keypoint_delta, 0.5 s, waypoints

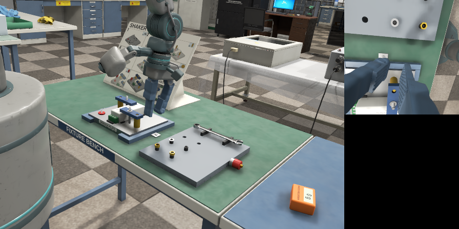R -40 357 856, -11 99 -7, -79 -13 -60, 22. Base. Camera 450, 3 39 92, 100 -7 0

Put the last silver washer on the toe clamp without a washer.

R561525450500500497493499508 B500500500
